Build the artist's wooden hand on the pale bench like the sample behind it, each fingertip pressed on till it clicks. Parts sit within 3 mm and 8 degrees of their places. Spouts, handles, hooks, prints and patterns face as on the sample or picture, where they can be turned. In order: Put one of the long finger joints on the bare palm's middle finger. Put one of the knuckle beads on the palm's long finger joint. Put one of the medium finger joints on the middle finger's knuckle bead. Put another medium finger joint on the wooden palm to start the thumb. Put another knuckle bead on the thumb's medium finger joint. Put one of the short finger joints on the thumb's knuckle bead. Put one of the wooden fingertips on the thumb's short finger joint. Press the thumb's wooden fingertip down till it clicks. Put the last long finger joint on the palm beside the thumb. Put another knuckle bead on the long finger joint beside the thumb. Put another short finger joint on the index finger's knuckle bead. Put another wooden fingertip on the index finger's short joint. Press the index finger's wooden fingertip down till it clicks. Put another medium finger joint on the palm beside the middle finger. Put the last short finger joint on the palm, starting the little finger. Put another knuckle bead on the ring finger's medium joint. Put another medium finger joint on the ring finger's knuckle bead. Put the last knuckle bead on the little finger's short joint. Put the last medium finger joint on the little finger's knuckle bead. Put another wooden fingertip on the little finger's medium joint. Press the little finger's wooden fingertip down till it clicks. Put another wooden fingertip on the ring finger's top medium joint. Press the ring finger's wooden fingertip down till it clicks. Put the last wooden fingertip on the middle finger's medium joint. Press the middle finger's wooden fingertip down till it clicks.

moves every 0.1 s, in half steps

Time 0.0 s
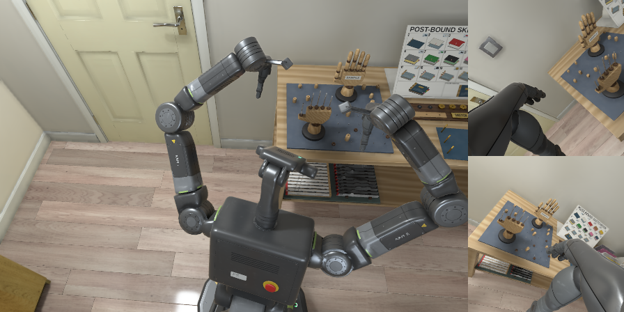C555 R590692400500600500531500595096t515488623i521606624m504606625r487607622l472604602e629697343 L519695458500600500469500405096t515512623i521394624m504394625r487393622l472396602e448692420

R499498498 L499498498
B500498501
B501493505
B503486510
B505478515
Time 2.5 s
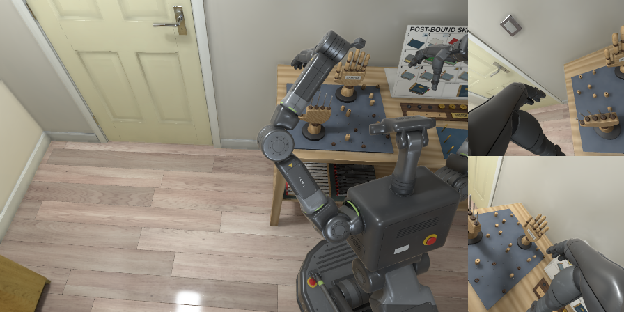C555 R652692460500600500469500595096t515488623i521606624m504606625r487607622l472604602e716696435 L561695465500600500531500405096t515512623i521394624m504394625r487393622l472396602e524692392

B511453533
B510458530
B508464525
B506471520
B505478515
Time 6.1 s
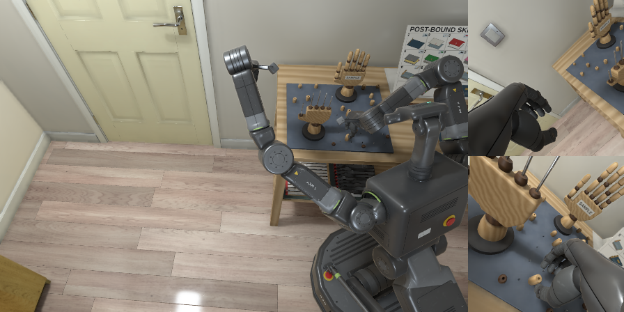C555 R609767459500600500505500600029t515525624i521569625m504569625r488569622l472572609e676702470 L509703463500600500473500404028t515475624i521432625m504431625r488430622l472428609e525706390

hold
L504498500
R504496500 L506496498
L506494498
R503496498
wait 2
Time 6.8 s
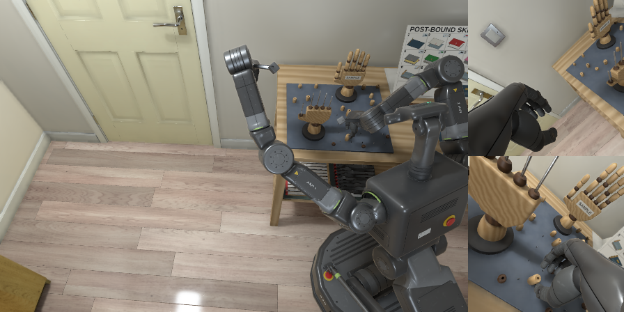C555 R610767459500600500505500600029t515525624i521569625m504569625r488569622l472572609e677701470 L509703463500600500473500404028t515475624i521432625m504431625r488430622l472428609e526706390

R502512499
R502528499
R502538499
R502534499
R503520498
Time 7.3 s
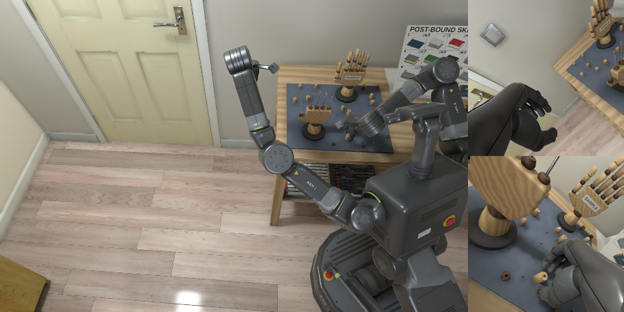C555 R609773459500600500505500600029t515525624i521569625m504569625r488569622l472572609e674704471 L509703463500600500473500404028t515475624i521432625m504431625r488430622l472428609e526706390

hold
hold
hold
Rt501507500i500496500m500496500
Rt500506501i501496501m499496501
Rt500507501m500496501
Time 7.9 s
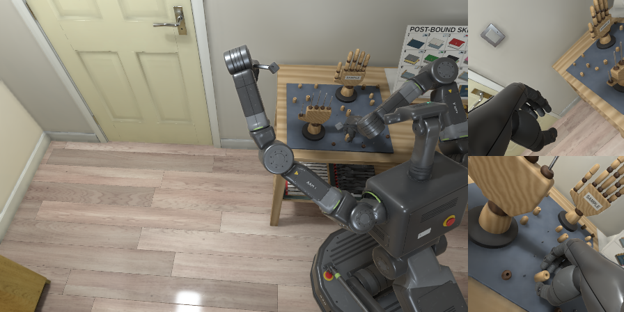C555 R610774459500600500505500600021t516530624i521566626m504566625r488569622l472572609e674705472 L509703463500600500473500404028t515475624i521432625m504431625r488430622l472428609e526706390

Rt501507500i500496500m500496501
Ri500496500m500496500
Ri500496500m500496500
Ri500496500m500495500
Rt500505499
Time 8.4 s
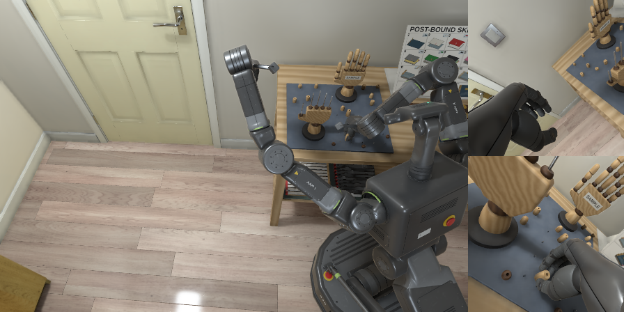C555 R610774459500600500505500600012t516535625i522562626m504561626r488569622l472572609e674705472 L509703463500600500473500404028t515475624i521432625m504431625r488430622l472428609e526706390

R502500499t499506498i499496500m500495500
Rt499507498m501495499
Rt499507498i499495499
Rt498509497
Rm500495498
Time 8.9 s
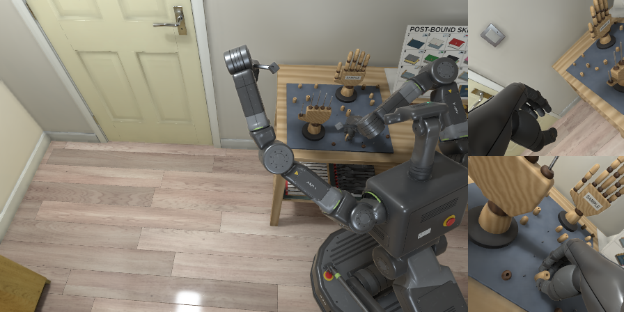C555 R610774459500600500505500600010t516535625i521560627m504560628r488569622l472572609e674705472 L509703463500600500473500404028t515475624i521432625m504431625r488430622l472428609e526706390

hold
hold
hold
R503490501
R503478501
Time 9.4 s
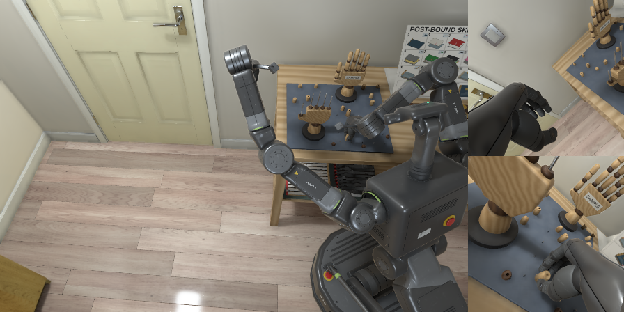C555 R610774459500600500505500600010t514535625i521560627m503560627r488569622l472572609e674705472 L509703463500600500473500404028t515475624i521432625m504431625r488430622l472428609e526706390

R503460501
R499442503
R492420510
R487406520500498500500
R480400532500494500500e514472481
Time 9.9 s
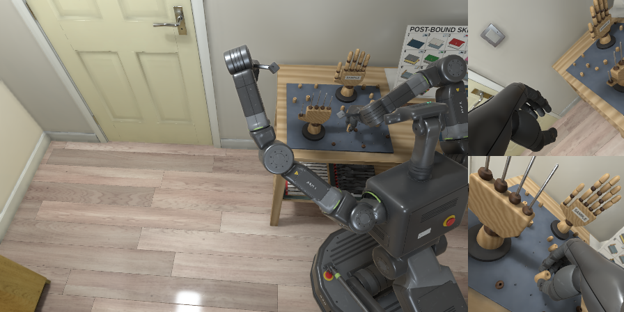C555 R608758461500600500504500600009t514535624i521560627m503560628r488569622l472572609e678699469 L509703463500600500473500404028t515475624i521432625m504431625r488430622l472428609e526706390

R473404543500490500500e508476483
R466408550500490500500
R461412551501490502500
R458412549503490501500
R455410545503488501500
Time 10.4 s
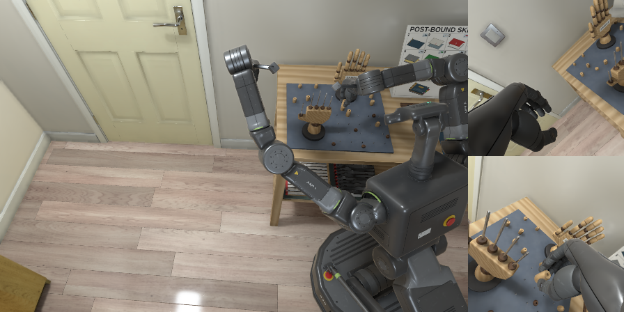C555 R599735474500600500496500600009t514535624i521560627m503560628r488569622l472572609e677695465 L509703463500600500473500404028t515475624i521432625m504431625r488430622l472428609e526706390

R448412531500488500500
R441414516501488502500
R432420494501488502500
R428428477501490502500
R433444467501492502500
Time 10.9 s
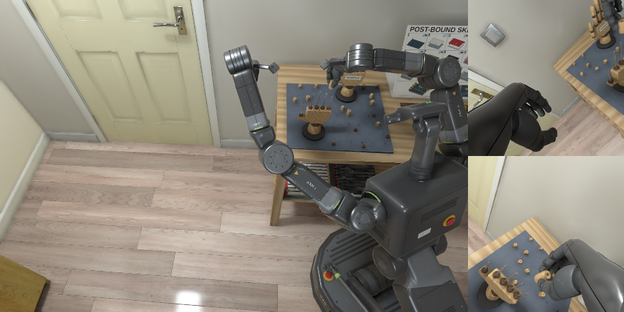C555 R582714476501600500485501599009t514535624i521560627m503560628r488569622l472572609e661690455 L509703463500600500473500404028t515475624i521432625m504431625r488430622l472428609e525706390

R447462470501494502500
R467484478501494502500
R481500486
hold
hold
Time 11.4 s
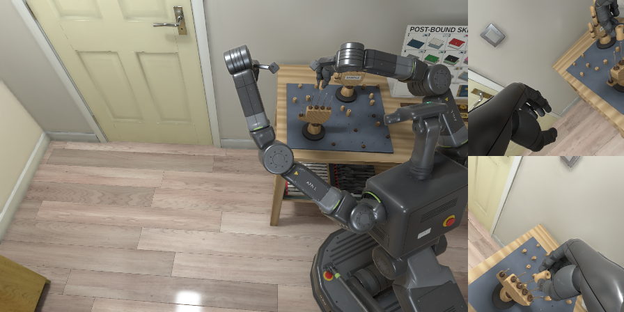C555 R573710471500600500481500598009t514535624i521560627m503560628r488569622l472572609e652690448 L510703463500600500473500404028t515475624i521432625m504431625r488430622l472428609e526706390

R503498498
hold
hold
hold
R504502500506500501500
R503508498508500502500
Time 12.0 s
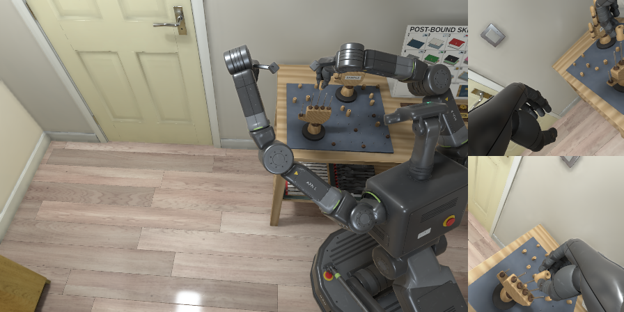C555 R573711471500600501481499598009t514535624i521560627m503560628r488569622l472572609e653690449 L509703463500600500473500404028t515475624i521432625m504431625r488430622l472428609e526706390

R505510497
R503508498
R503508501
R503510501
hold
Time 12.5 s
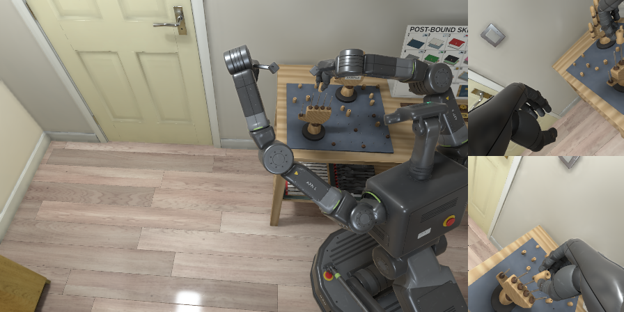C555 R573714471500600504481496598009t514535624i521560627m503560628r488569622l472572609e654691450 L509703463500600500473500404028t515475624i521432625m504431625r488430622l472428609e526706390

R503500498
hold
hold
hold
R504510500
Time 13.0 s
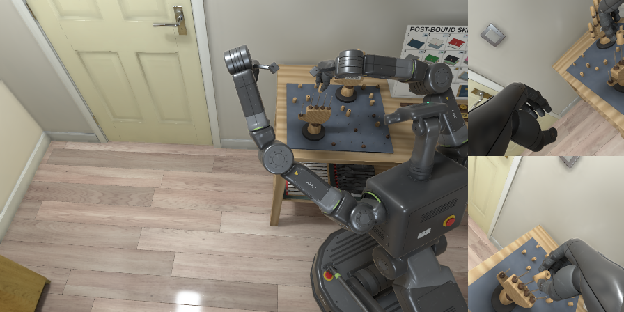C555 R573714471500600504481496598009t514535624i521560627m503560628r488569622l472572609e654691450 L509703463500600500473500404028t515475624i521432625m504431625r488430622l472428609e526706390

R503524498
R503544498
R502556499
R503564501
R504562500
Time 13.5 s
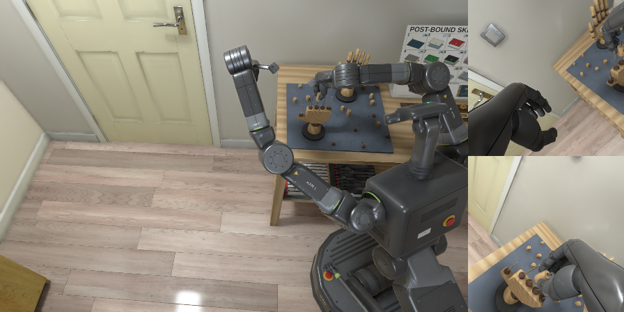C555 R573727471499600504481496598009t514535624i521560627m503560628r488569622l472572609e656694455 L509703463500600500473500404028t515475624i521432625m504431625r488430622l472428609e526706390

R504550500
R503534498
R502516499
hold
hold
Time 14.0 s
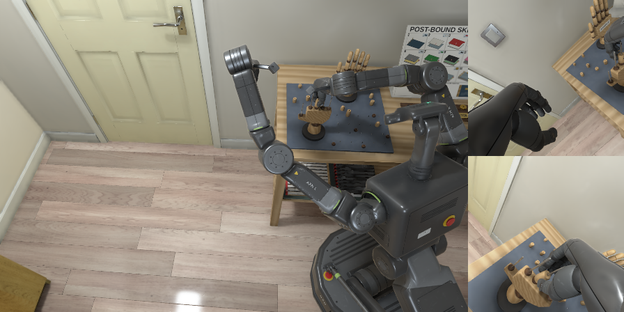C555 R573734471499600504482496598009t514535624i521560627m503560628r488569622l472572609e656697458 L509703463500600500473500404028t515475624i521432625m504431625r488430622l472428609e526706390

Rt499501500i500497499m500496499
R503496498t500501500i500499500m500499500
R503486498t501500500i500501500m500501500r500501500l500501500
R503472498t500500499i500502500m500502500r500502500l500502500
R503454498t500499500i500502500m500502500r500503500l500503500
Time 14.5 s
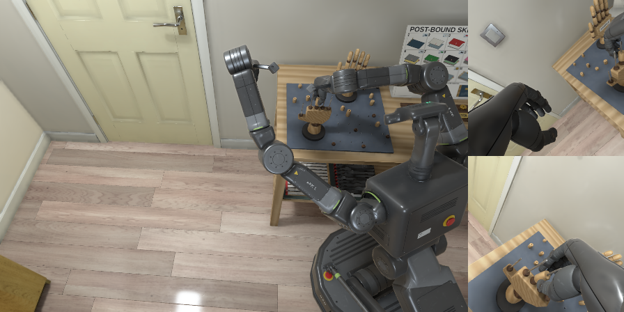C555 R573730471500600504482496598013t514534624i521561627m503561628r488571622l472573609e656696457 L509703463500600500473500404028t515475624i521432625m504431625r488430622l472428609e526706390

R503440498t500498500i500503500m500502500r500503500l500503500
R502426499t500495500i500506499m500506499r500505500l500505500
R504424500t501490500i500509499m501509498r500509500l500509500
R514442500t501493500i500506499m501506498r500506500l500506500
R529470500500502500500r500502500l500502500
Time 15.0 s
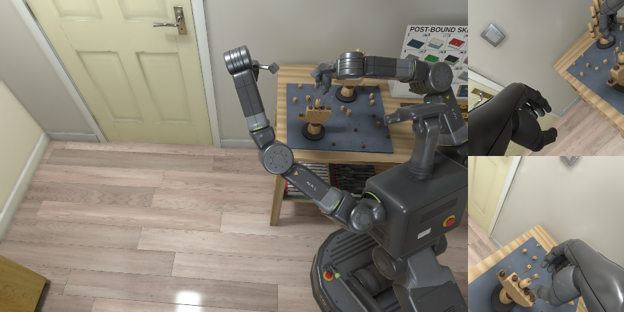C555 R574715471500600504481496598029t514525625i521569626m504569626r487579622l472582609e655691452 L509703463500600500473500404028t515475624i521432625m504431625r488430622l472428609e526706390

R554502503500506500500r500498500l500498500e544490517
R577526505500508500500i500499500m500499500r500496500l500496500
R593544507500510500500r500496500l500496500
R596554509498510501500r500495500l500496500
R594560513497510499500r500495500l500496500
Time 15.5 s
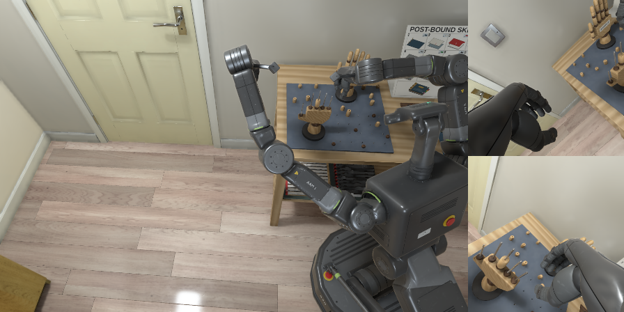C555 R595724473499600503489496599029t514525625i521569626m504569626r488574622l472576609e673691460 L510703463500600500473500404028t515475624i521432625m504431625r488430622l472428609e526706390

R592564517497510499500r500495500l500496500
R588568522499512498500l500496500
R586570526499512498500
R584570527497512499500e569532527
R582574528497512499500e573536525
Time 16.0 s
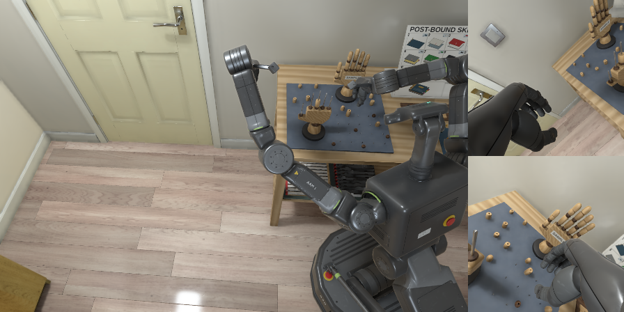C555 R617743479500600502499498600029t514525625i521569626m504569626r488570622l472572609e693698469 L509703463500600500473500404028t515475624i521432625m504431625r488430622l472428609e526706390

R581572529499512498500e568538521
R582574531499512498500e568546521
R583570532497512499500e572548516
R582570531498510501500e570550510
R576570530500510500500e565548506
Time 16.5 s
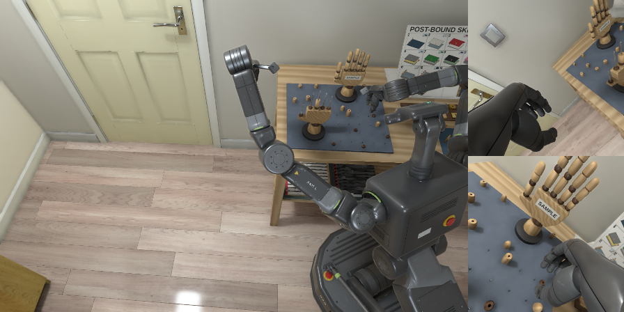C555 R637762487500600501509499600029t514525625i521569626m504569626r488570622l472572609e712709473 L510703463500600500473500404028t515475624i521432625m504431625r488430622l472428609e526706390

R569568527500510500500
R548556519499508498500
R527540509
R511520502
hold
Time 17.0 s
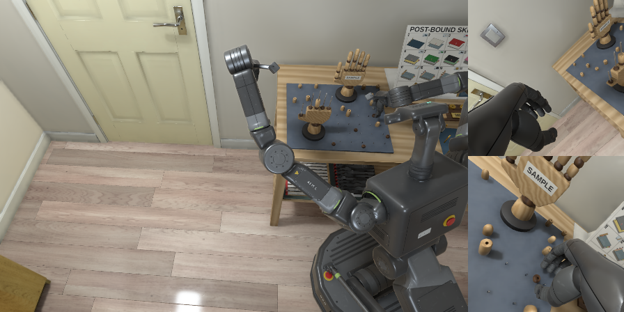C555 R646773491501600500514500599029t514525625i521569626m504569626r488570622l472572609e721717474 L510703463500600500473500404028t515475624i521432625m504431625r488430622l472428609e526706390

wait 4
R499498498
hold
hold
hold
R502506499
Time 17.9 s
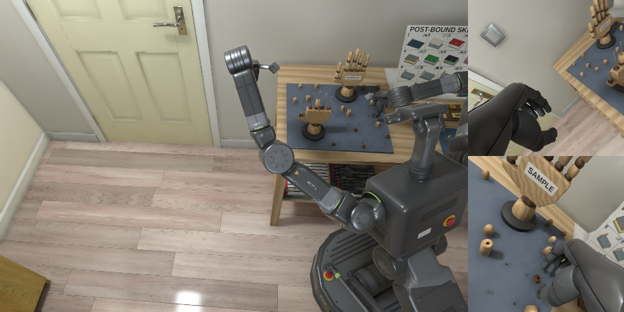C555 R646773491501600500514500599029t514525625i521569626m504569626r488570622l472572609e721717474 L510703463500600500473500404028t515475624i521432625m504431625r488430622l472428609e526706390

R502516499
R501522497
R501520497499500503500
R501512497
hold
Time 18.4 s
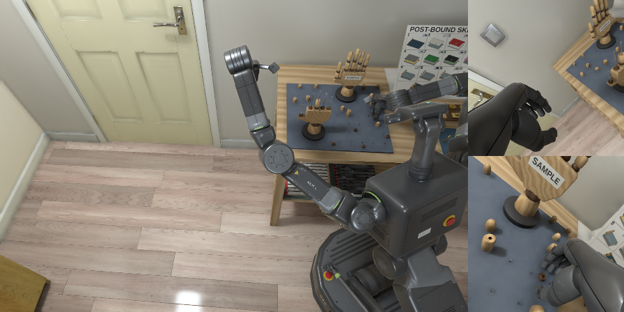C555 R645778491500600500514500599029t514525625i521569626m504569626r488570622l472572609e721720475 L510703463500600500473500404028t515475624i521432625m504431625r488430622l472428609e526706390

R502498499
hold
Rt501508500i500496500m500495500
Rt501509500m499496501
Rt501509500m499496501
Rt501506500i500496500m500496501
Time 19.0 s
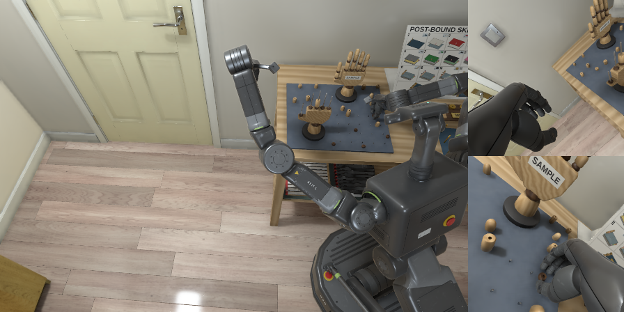C555 R645778491500600500514500599017t516533625i521565626m503565627r488570622l472572609e721720475 L510703463500600500473500404028t515475624i521432625m504431625r488430622l472428609e526706390

Ri500496500m500496500
Ri500496500m500495500
Ri500496500m500495499
Rt500502499m501494499
Rt499503499i500496500m501494498
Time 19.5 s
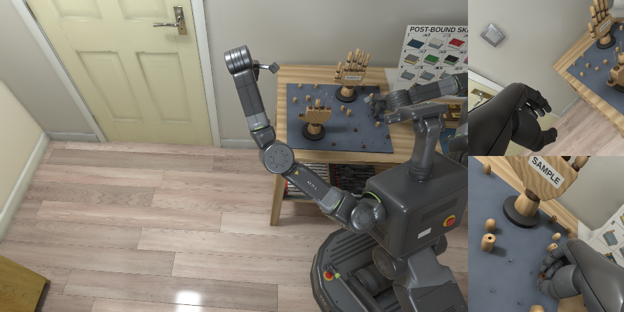C555 R645778491500600500514500599010t516535625i521561626m503559627r488570622l472572609e721720475 L510703463500600500473500404028t515475624i521432625m504431625r488430622l472428609e526706390

Rm501493498
Rt499505498i500496500m501493497
Rt498507498i500495499m500492496
Rt498509497
Rt498512496m500493496
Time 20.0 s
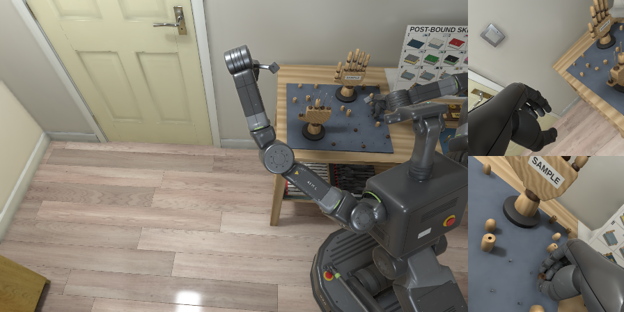C555 R645778491500600500514500599007t515534625i522558627m504554625r488570622l472572609e721720475 L510703463500600500473500404028t515475624i521432625m504431625r488430622l472428609e526706390

hold
hold
hold
R502490499
R502478499
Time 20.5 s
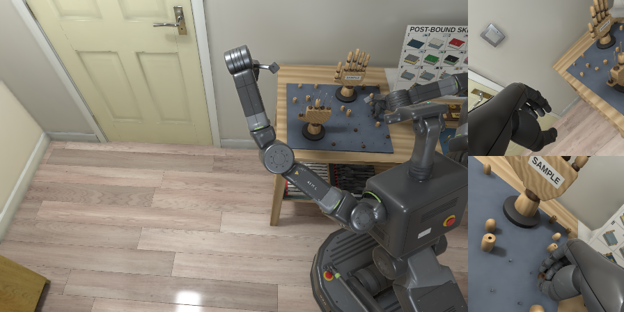C555 R646777491500600500514500599007t515535624i522559627m504554625r488570622l472572609e721720475 L510703463500600500473500404028t515475624i521432625m504431625r488430622l472428609e526706390

R499456498
R491438497e492470491
R476418492500498500500e475452487
R458404487500496500500e460448490
R439404482500492500500
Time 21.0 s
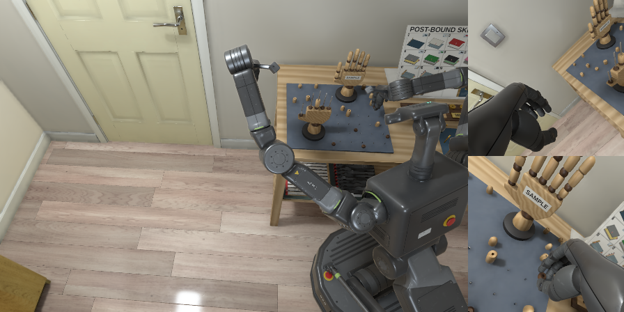C555 R642763490500600500513500599007t515535624i522559627m504554625r488570622l472572609e717711472 L510703463500600500473500404028t515475624i521432625m504431625r488430622l472428609e526706390

R422412479500492500500
R414420477500490500500
R413426475500490500500
R414428474500490500500
R413426475500490500500e414460477
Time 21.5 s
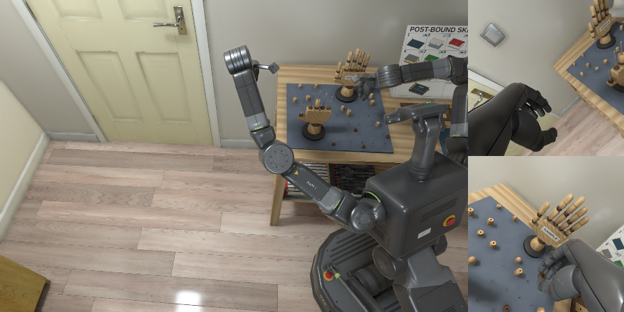C555 R619740484500600500504500600007t515535624i522559627m504554625r488570622l472572609e697700470 L509703463500600500473500404028t515475624i521432625m504431625r488430622l472428609e526706390

R411428476501490502500e412462471
R410430475501490502500
R409432473501490502500
R409434473501490502500
R406438472501490502500
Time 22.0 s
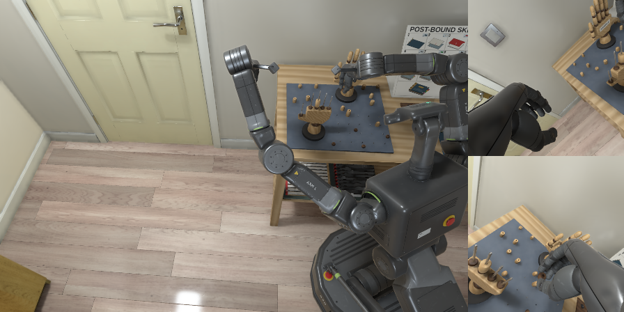C555 R595723478500600500495500600007t515535624i522559627m504554625r488570622l472572609e674691461 L509703463500600500473500404028t515475624i521432625m504431625r488430622l472428609e526706390

R406440472501492502500
R417452475501492502500
R430466476501494502500
R451486484501496502500
R475500490501498502500
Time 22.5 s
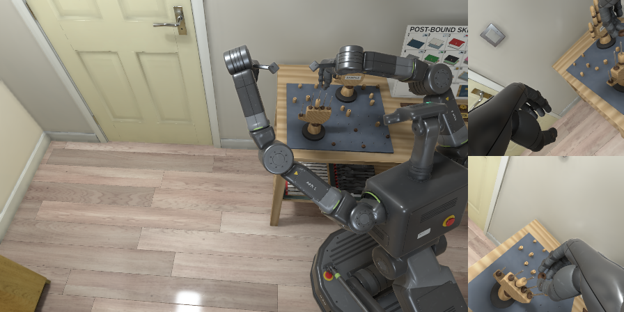C555 R575713472501600500489500599007t515535624i522559627m504554625r488570622l472572609e653690449 L509703463500600500473500404028t515475624i521432625m504431625r488430622l472428609e526706390

R492502498
hold
hold
hold
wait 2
R506500498
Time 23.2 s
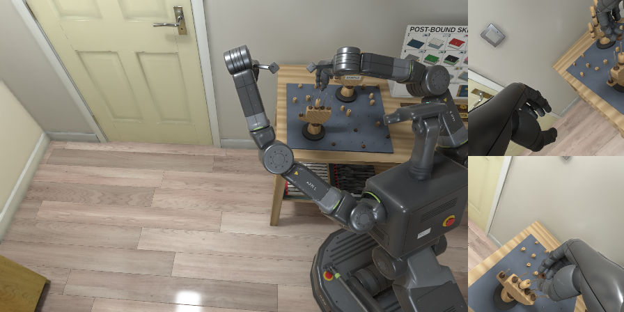C555 R573713472500600500489500599007t515535624i522559627m504554625r488570622l472572609e652691448 L509703463500600500473500404028t515475624i521432625m504431625r488430622l472428609e526706390

hold
hold
hold
R504502500503500501500
R506508498
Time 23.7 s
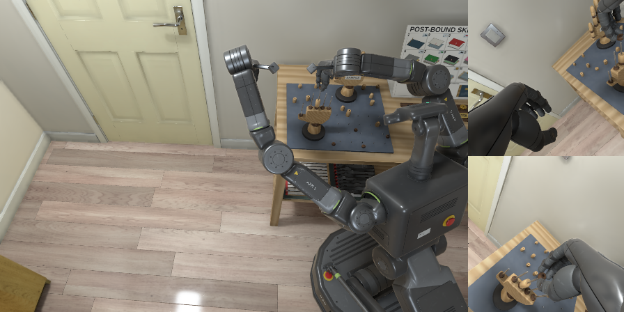C555 R574714472500600501489499599007t515535624i522559627m504554625r488570622l472572609e652691449 L509703463500600500473500404028t515475624i521432625m504431625r488430622l472428609e526706390

R506510498503500501500
R503508498
R502508499
R503508498
R504506500
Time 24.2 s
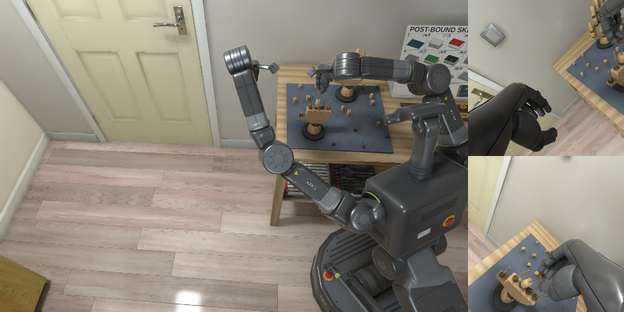C555 R574717472500600502489498599007t515535624i522559627m504554625r488570622l472572609e653691450 L509703463500600500473500404028t515475624i521432625m504431625r488430622l472428609e526706390

hold
hold
hold
R503508498
R503520498
R504536500
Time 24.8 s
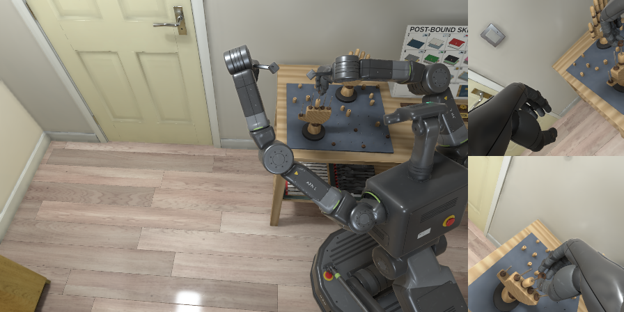C555 R574719472500600502489498599007t515535624i522559627m504554625r488570622l472572609e654692452 L509703463500600500473500404028t515475624i521432625m504431625r488430622l472428609e526706390

R504546500
R504542500
R503530498
R503514498
Rt497503500m500500501
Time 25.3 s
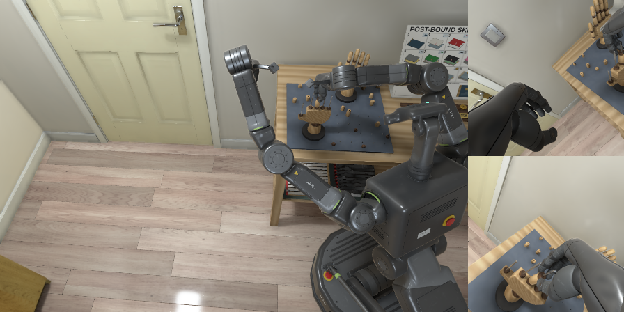C555 R574729472500600502489498599007t515535624i522559627m504555625r488570622l472572609e655695455 L509703463500600500473500404028t515475624i521432625m504431625r488430622l472428609e526706390

Rt497505500m501500501
Rt498507499
Rt500510498m501498500
Rm500496498
Rt500506498i499497499
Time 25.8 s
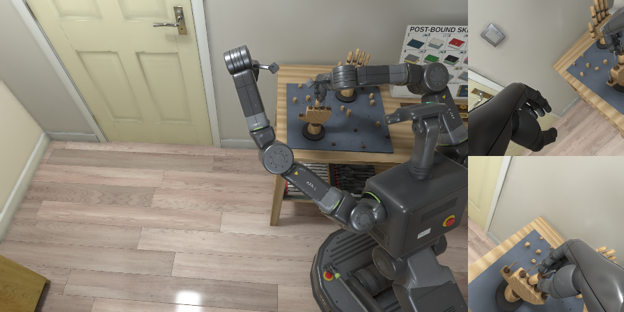C555 R574728471500600502489498599008t513535625i522559627m504556627r488570622l472572609e655695455 L509703463500600500473500404028t515475624i521432625m504431625r488430622l472428609e526706390

Rt500502499i500499499m500498499
R503496501t500499500i500501500m500501500r500501500l500501500
R503488501t500499500m500502500r500502500l500502500
R503480498t500498500i500502500m500503500r500503500l500503500
R503468498t500498500i500502500m501503500r500503500l500503500
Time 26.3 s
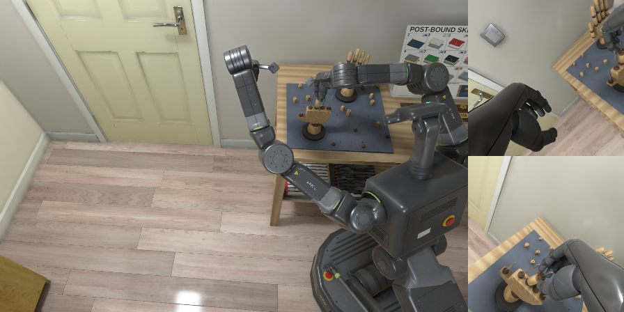C555 R574726472500600502489498599013t513532625i522561627m504559626r488572622l472574609e655694455 L509703463500600500473500404028t515475624i521432625m504431625r488430622l472428609e526706390

R503458498t500495500i500505500m501506500r500505500l500505500
R503448498t501492499i499508499m500509499r500510500l500510500
R503446501t502493499i499507499m499509499l501507500
R506454510t502496499r500504500
R512468523m500502500r500499500l500499500
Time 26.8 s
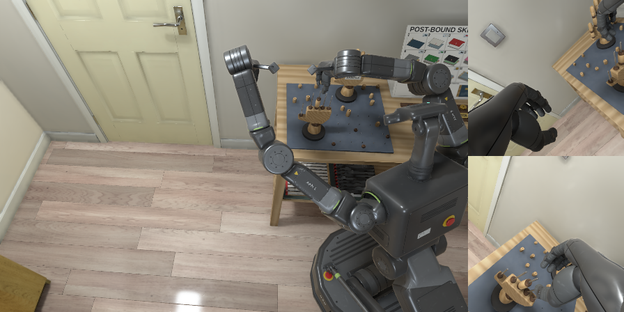C555 R574715473500600502489498599030t515524624i521569626m504569625r487582622l473583609e653691450 L509703463500600500473500404028t515475624i521432625m504431625r488430622l472428609e526706390

R521494548500498500500r500496500l500497500
R527520571r500496500l500496500
R526550585r500496500l500496500
R520568587i500499500r500496500l500496500
R510582579498498501500r500495500l500496500
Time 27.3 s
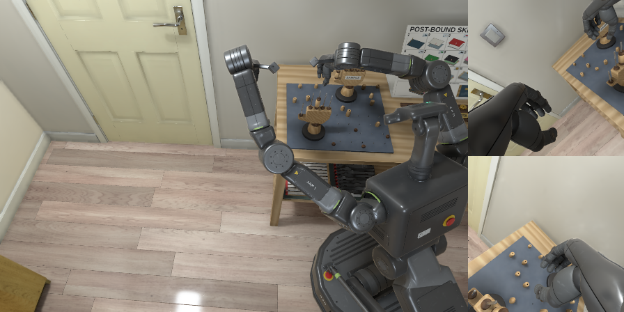C555 R579725492500600502488498599030t515524624i521569626m504569625r488575622l472577609e659696459 L510703463500600500473500404028t515475624i521432625m504431625r488430622l472428609e526706390

R503590572r500495500l500496500
R499594565500500500500r500495500l500496500
R495596563l500496500
R494598561e490552528
R493596559e489552524
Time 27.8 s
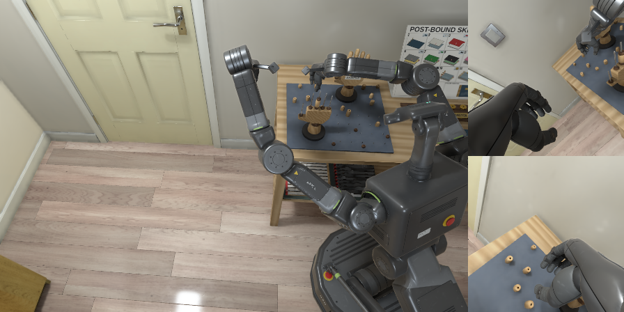C555 R578750509500600501487499599030t515524624i521568626m504569625r488570622l472572609e660709469 L509703463500600500473500404028t515475624i521432625m504431625r488430622l472428609e526706390

R493596556498500501500e487554520
R494592549
R498572534
R500550519
R502522506
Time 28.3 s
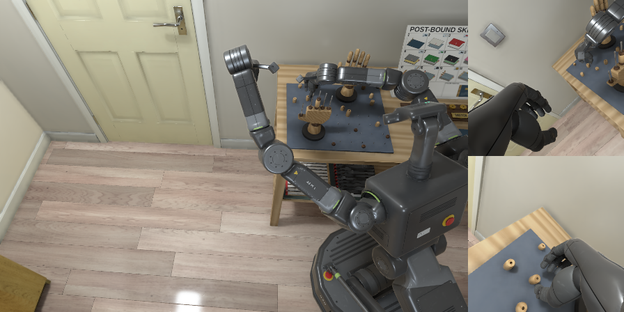C555 R576769519500600500487500599030t515524624i521568626m504569625r488570622l472571609e658720473 L509703463500600500473500404028t515475624i521432625m504431625r488430622l472428609e526706390

hold
hold
hold
R502512499
R502524499
R503532498500502500500
